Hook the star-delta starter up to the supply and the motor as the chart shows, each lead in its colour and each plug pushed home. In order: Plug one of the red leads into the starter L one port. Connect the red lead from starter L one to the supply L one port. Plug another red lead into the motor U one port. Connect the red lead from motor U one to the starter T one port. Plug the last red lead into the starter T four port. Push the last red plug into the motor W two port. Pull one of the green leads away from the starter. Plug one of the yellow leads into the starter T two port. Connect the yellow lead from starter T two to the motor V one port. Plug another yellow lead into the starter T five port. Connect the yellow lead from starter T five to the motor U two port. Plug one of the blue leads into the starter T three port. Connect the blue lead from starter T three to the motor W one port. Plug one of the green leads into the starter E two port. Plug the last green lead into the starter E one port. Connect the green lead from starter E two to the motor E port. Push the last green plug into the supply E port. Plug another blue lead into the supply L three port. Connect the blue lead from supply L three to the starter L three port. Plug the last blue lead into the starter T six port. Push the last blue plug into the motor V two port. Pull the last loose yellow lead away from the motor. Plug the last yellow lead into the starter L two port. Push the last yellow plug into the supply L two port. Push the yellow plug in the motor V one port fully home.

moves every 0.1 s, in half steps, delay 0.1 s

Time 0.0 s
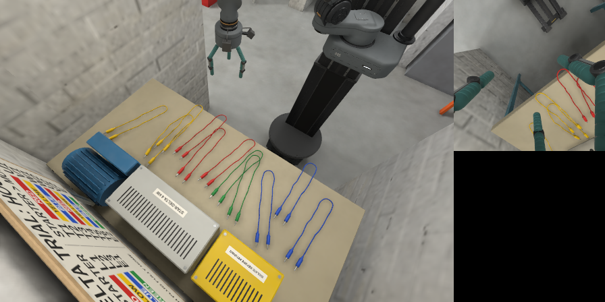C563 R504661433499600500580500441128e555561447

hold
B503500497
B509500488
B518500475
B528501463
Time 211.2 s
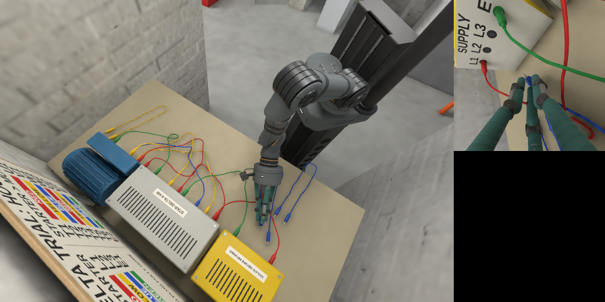C563 R536690278491557418416541537016e544589339

R497488497500506500500
R494476492500512500500
R493462489502520501500
R490450486502528501500
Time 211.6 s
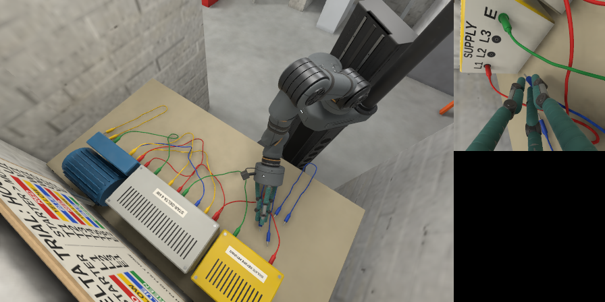C563 R535687276486557419419541542016e547587338

R487442483500534500500
R486440480499534502500
R482452477499534502500
R479470474500532500500
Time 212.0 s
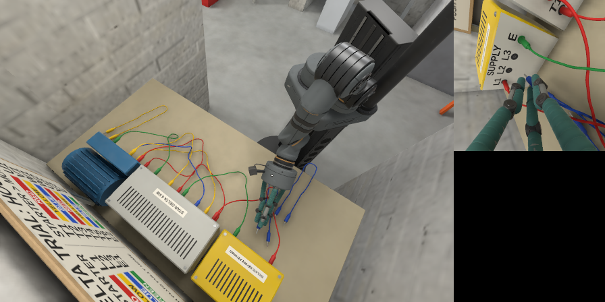C563 R532674273467557424431541560016e564576337

R479492474500526500500
R481506476499518502500
R480510478499510502500
R482510479
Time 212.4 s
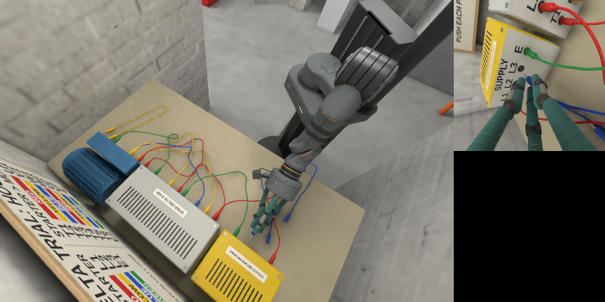C563 R527673267455556431443541571016e574575332

R490506486
hold
R500498500
hold
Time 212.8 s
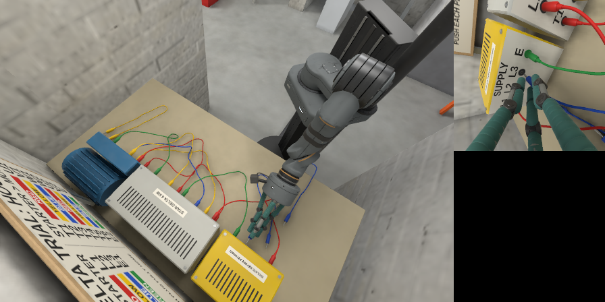C563 R526674265454556431443541571016e573577330

hold
R496500494
R493500489
R493500489
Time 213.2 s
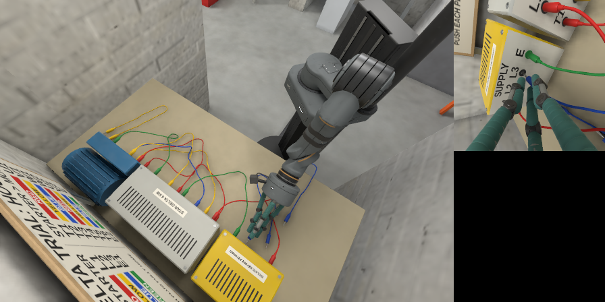C563 R525674264455556431443541571016e573577330

R493500489
R492500491
R494500494
R496500494
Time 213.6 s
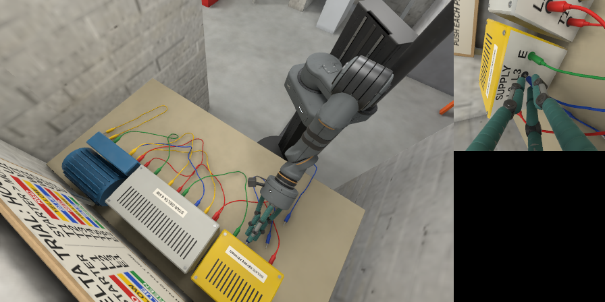C563 R523674262455556431443541571016e572577329

hold
hold
R497500497497500503500
R497500497494500504500
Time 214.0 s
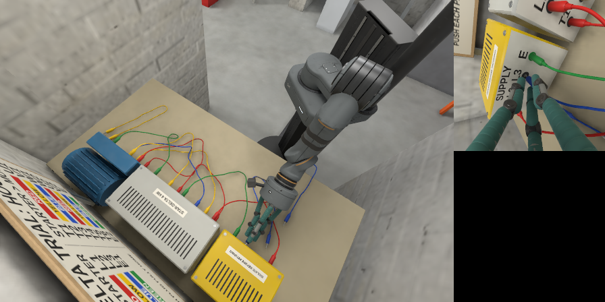C563 R523674262455556431443541571016e572577329

R496498494494500504500
R494498494494500504500
R494496492492500506500
R494498494492500506500
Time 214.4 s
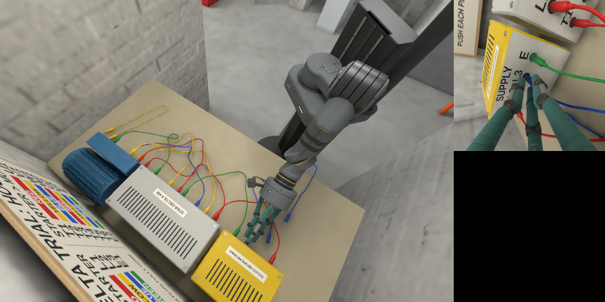C563 R523674261453552429442542569016e571579328

R496496494492500506500
R492496491492500506500
R488496485
R484496480497500503500
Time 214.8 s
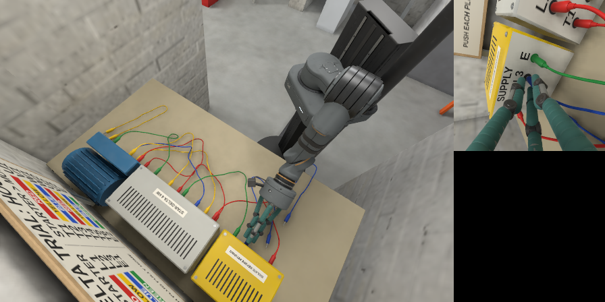C563 R522674261452548427441543568016e570583327

hold
hold
R498498495e492502493
R501498503
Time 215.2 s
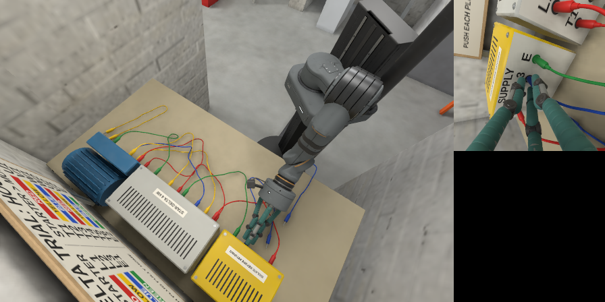C563 R522674260451547427440543568015e570583326

R503498503
hold
hold
R503498503499500502515
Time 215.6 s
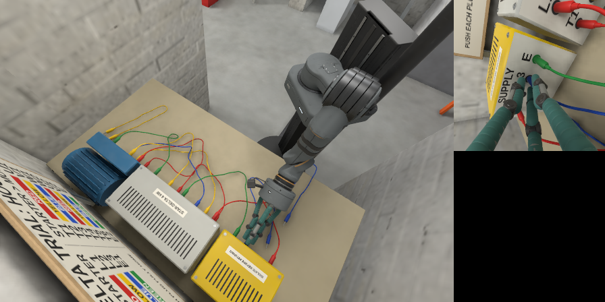C563 R522674260451547426440543567015e569583326

R503498503499500502508
hold
hold
R502494505501500498506
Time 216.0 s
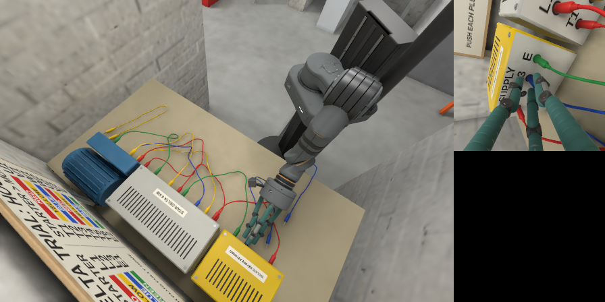C563 R522673260451546426440543567024e570583326

R510480514
R518468521500496500500
R530464525502490501500
R537466527505482498500
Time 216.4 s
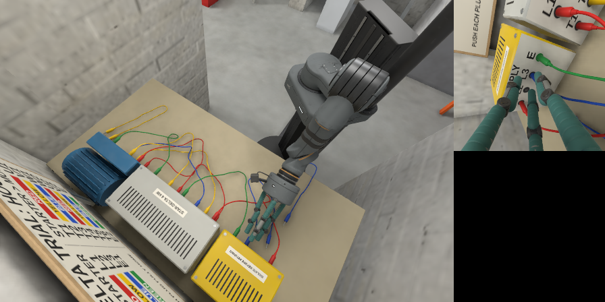C563 R526667264453547425438543565030e572576331

R543470527506474496500
R548480514508468496500
R553492493508464496500
R551510481508464496500
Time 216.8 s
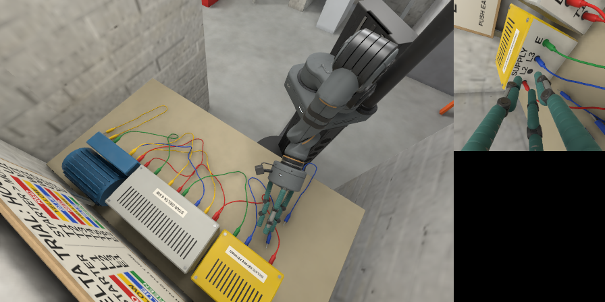C563 R535663268469551420427541555030e571569338

R544528488508466496500
R533534496508472496500
R523528501505480498500
R516520503503486499500
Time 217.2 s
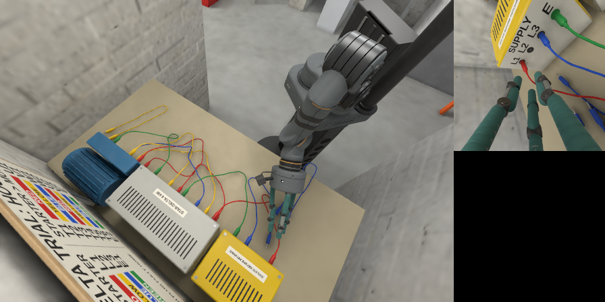C563 R544669266489557418417540539030e565570336

hold
hold
hold
R492502499500506500500
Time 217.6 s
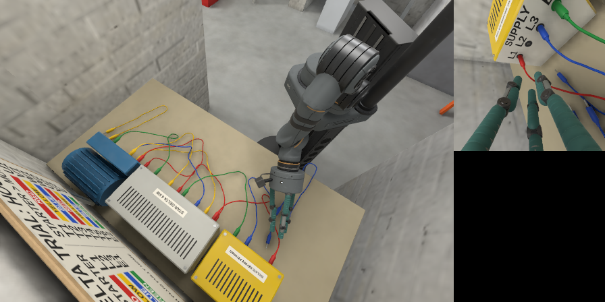C563 R545670266492557418416540536030e563571336

R485506501500514500500
R478510503500522500500
R475518506500526500500
R475540504500520500500
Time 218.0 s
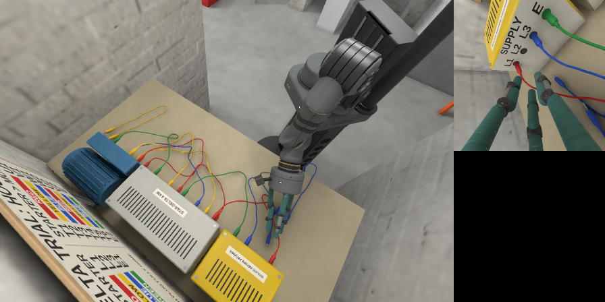C563 R541672266482557420421541546030e565572335

R480562502500512500500
R485578499
R497582497
R510572495
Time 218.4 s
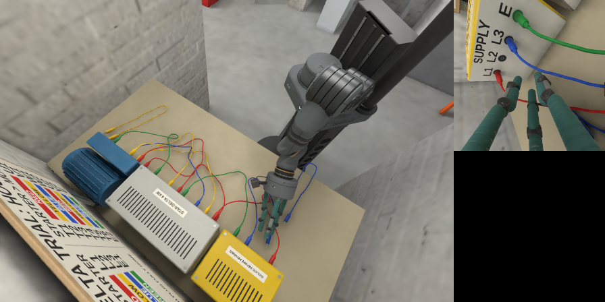C563 R538688266476557421425541552030e559588327

R520556490
R529538484
R534524482
R523522487
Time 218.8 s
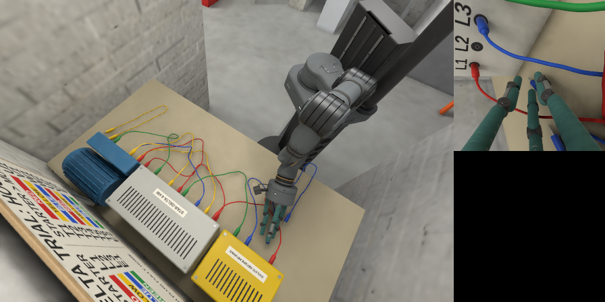C563 R543698263476557421425541552030e562597322

R509524492502502501494
R501518498
hold
hold
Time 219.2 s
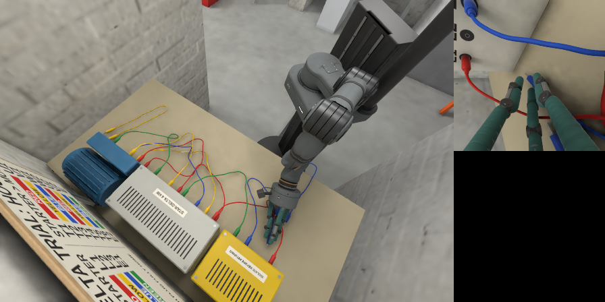C563 R545700262476557421425541552023e563600320

R496506499
R496506499500500500490
R496506499500500500490
R496506499500502500479
hold
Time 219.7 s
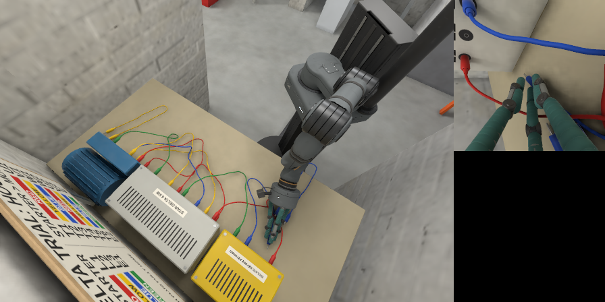C563 R545701262476557421425541552017e562600320

hold
hold
hold
hold
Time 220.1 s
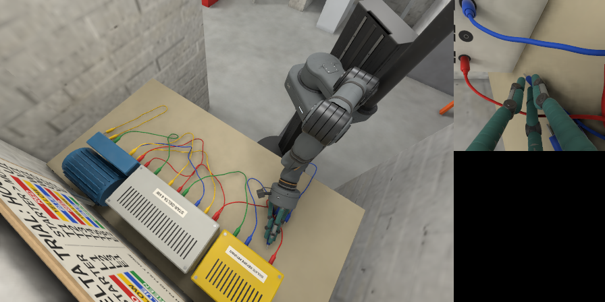C563 R544701262475556421425541552016e563600320

hold
hold
R495488509
R490468518
R485444525
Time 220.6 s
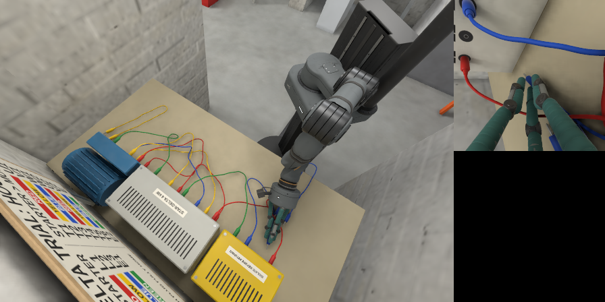C563 R544699264475557421425541553015e562597322

R483428530
R483414530498502499500
R482404528497506501500
R480398527496508501500e535412558
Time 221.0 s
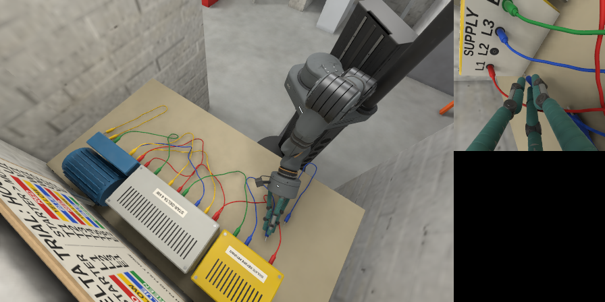C563 R540682270474556422426541554015e564579332

R480398527495506502500e550420570
R481396525495506502500e562426572
R480398527496508501500e563434568
R470404532496508501500e561444569
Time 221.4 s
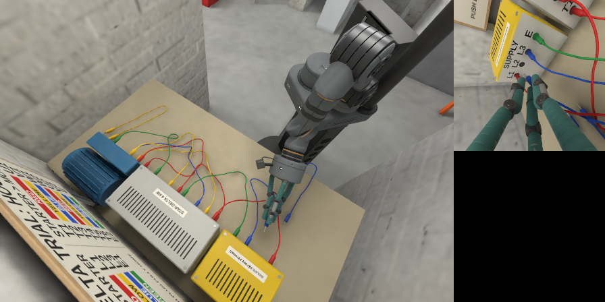C563 R536663275470554421428542556015e572567343

R456414542495508502500
R438440551497508503500
R421466558500508500500e488490536
R410490560498508499500e468508527
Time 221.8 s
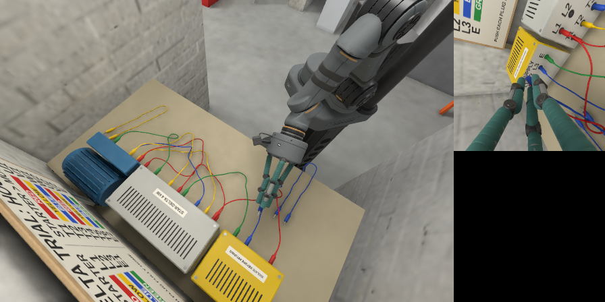C563 R525644286463551422432542560015e580556358

R410510558500510500500e444512517
R413532544503510499500e427518505
R411554531508508496500e425530498
R417568520508508496500
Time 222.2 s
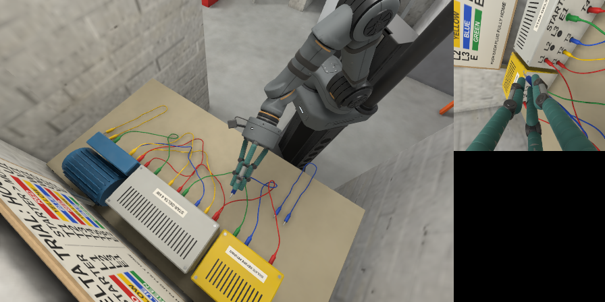C563 R506648297460553425436542564015e565561360

R425572515508510496500
R431574510504510499500
R437574510502508501500
R449562506502506501500
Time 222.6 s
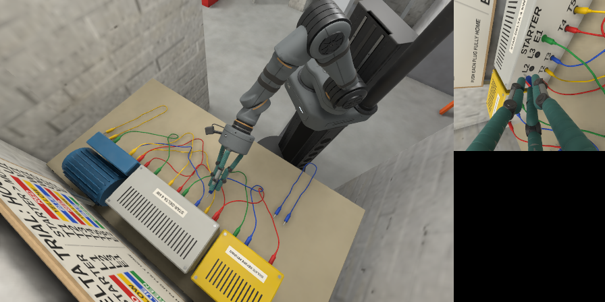C563 R489664300457557430441541570015e548573358

R463544498502504501500
R473530491
R482516485499502502500
R491506489
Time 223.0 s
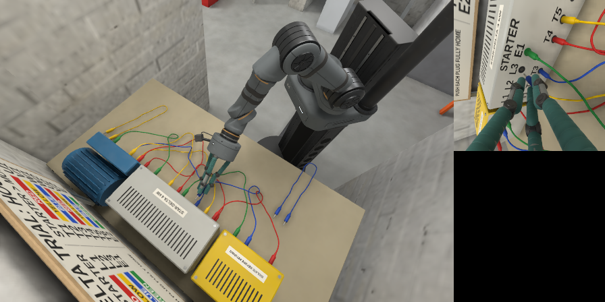C563 R481673299455557431443541571015e541580356

hold
R500498500
hold
hold
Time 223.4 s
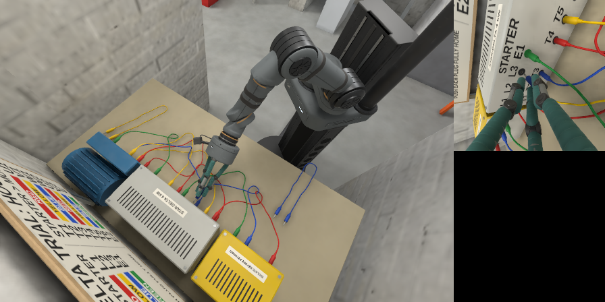C563 R481674298455557431443541571015e541580355

hold
hold
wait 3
R498500495
R493500489
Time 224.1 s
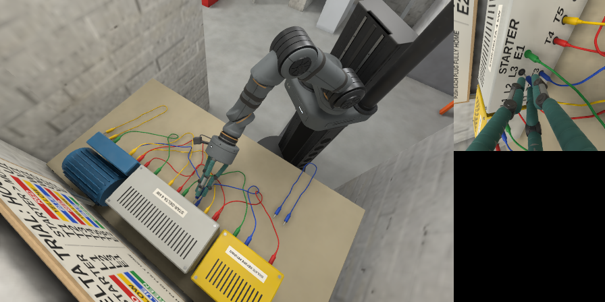C563 R481674298455557431443541571015e541580355

R492500487
R493500489
R494500492
R494500492
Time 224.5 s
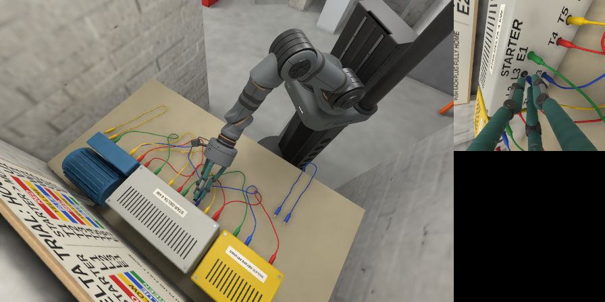C563 R479674296455557431443541571015e541580354

hold
hold
hold
R496500494497500503500
R492500491494500504500
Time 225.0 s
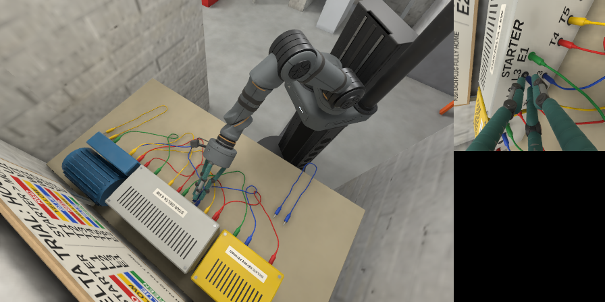C563 R479674295455557431443541571015e540581353

R491500489492500506500
R491498489492500506500
R489498483494500504500
R487496477
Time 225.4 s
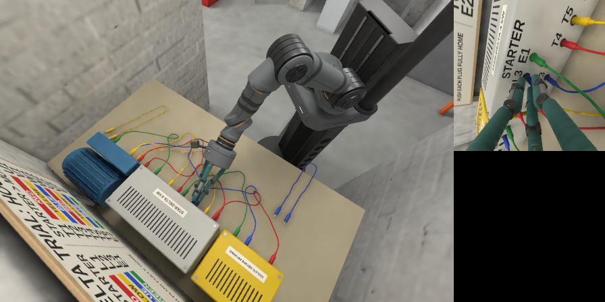C563 R478674294453552429442542570015e540584353

R487498477497500503500
R493500485
R496498492
R502498501
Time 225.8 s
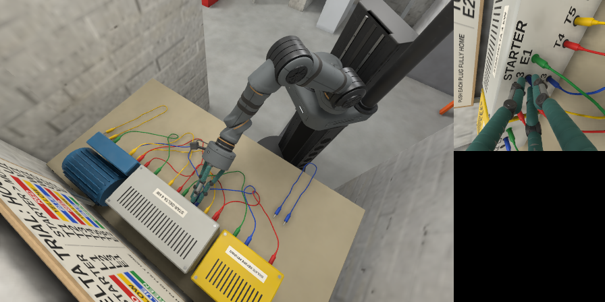C563 R477674293452552429442542570015e539584352

R501498503
hold
hold
R502498501499498502514
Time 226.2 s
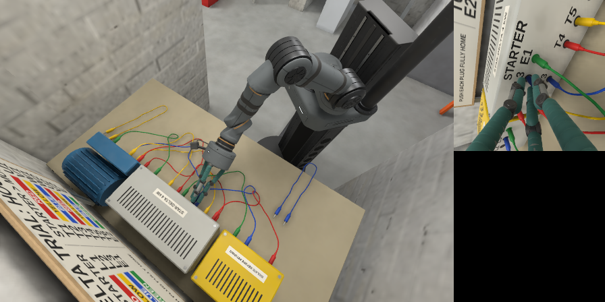C563 R477674293452551428442543569015e539584353

R502498501499500502508
R502498501500500500500
hold
R499502502
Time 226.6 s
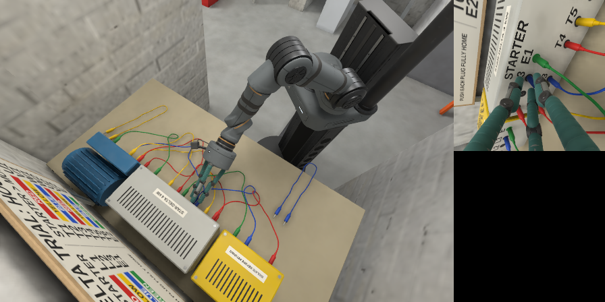C563 R477673293452551428441542569024e540584353

Re485496499
Re472488497
R498500499e468488495
Re468488495
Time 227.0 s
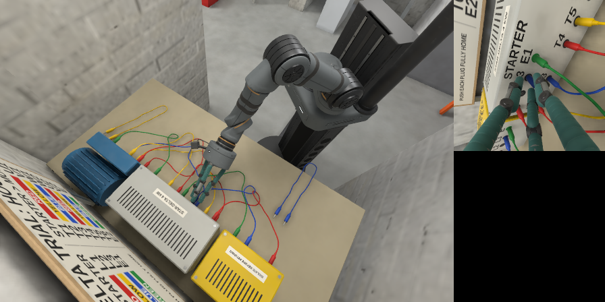C563 R477674293452551428441542569024e535582352

Re472490497
Re473490497
Re475492498
Re475492498
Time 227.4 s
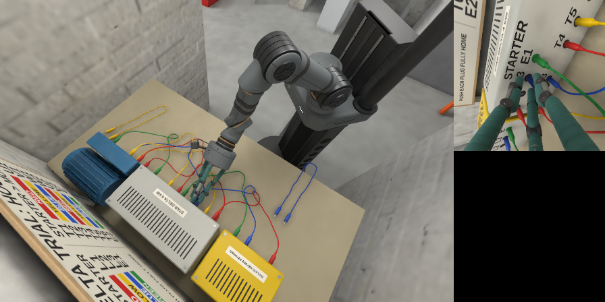C563 R477674293452551428441542569024e531580352

Re475494498
Re475496498
Re477496499
Re477496499
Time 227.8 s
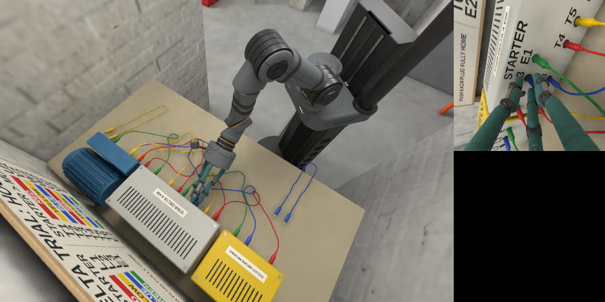C563 R477674293452551428441542569024e524579351

hold
Re484498499
hold
R499500502e485498499
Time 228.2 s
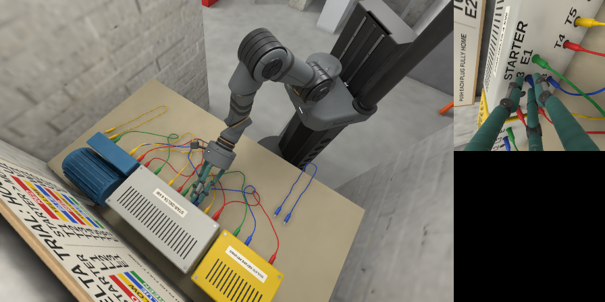C563 R477674293452551428441542569024e522578350

Re485500499
hold
hold
hold
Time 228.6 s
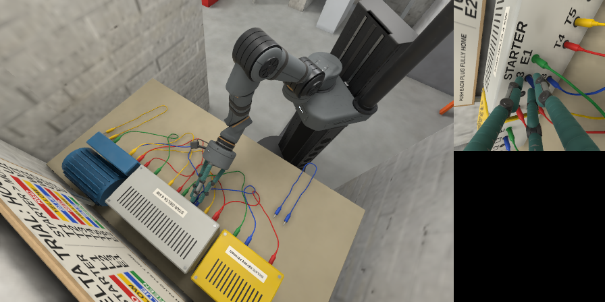C563 R477674293452551428441542569024e519578350

hold
Re495500509
R499500502
R500500506e502502520
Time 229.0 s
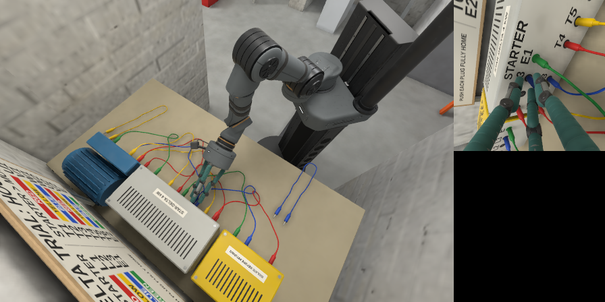C563 R477674293452551428441542569024e519578351

Re505502516
hold
Re507502515
Re510504520
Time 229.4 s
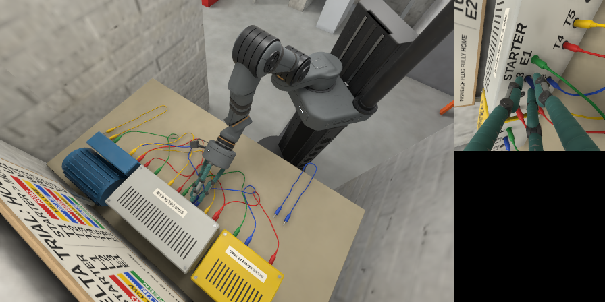C563 R477674293452551428441542569024e520578354

Re510502520
R502498501500498500506e507504522
R507490504e511490523
R514476515e518476527
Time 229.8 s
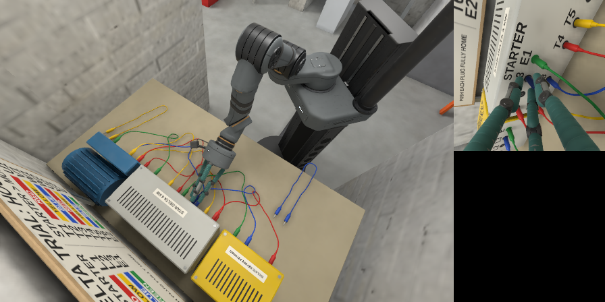C563 R477673293452550428441542569024e521579357

R526462524e527464532
R540452526e537452534
R561452521503500499500e555450531
R581456511e573456535
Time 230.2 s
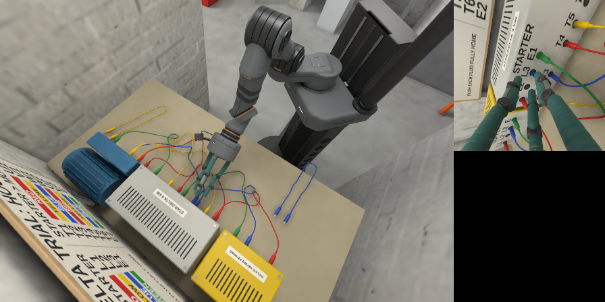C563 R484664299452551428441542569030e531569366

R596470499e577470522
R603488489503500499500e575486502
R604498479e575496498
R606500475e572500499
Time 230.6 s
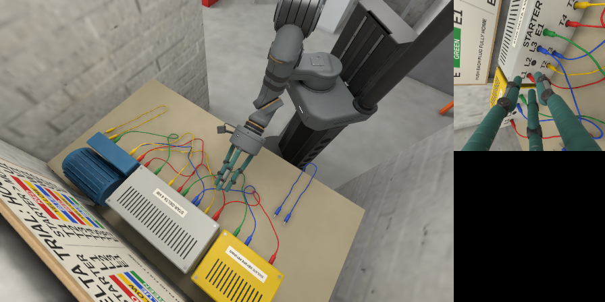C563 R502659299453552429442542570030e543565369

R605500477503498499500e570502499
R605500477e567500489
R604502479e567502483
R605504477503500499500
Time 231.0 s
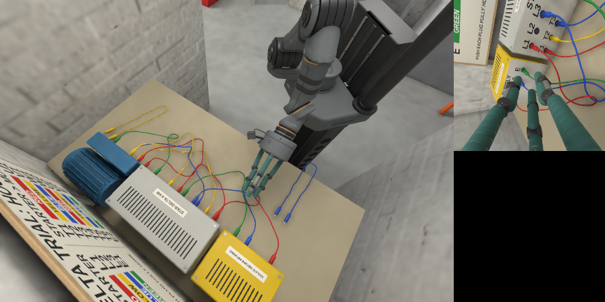C563 R526659294453553429442541570030e559565368

R601516477503500497500
R598532478
R582554483
R568574487503498499500
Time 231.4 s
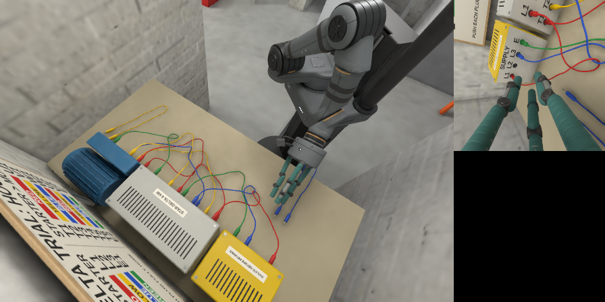C563 R551664289454555430442541570030e578570358

R551584492
R537582496
R526568498501500496500
R519548500
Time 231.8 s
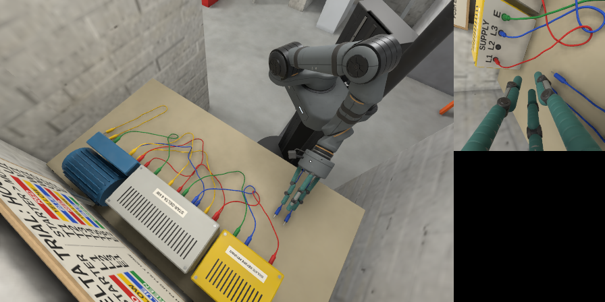C563 R560680287454556431442541571030e588582350

R511526499
hold
hold
R498500499
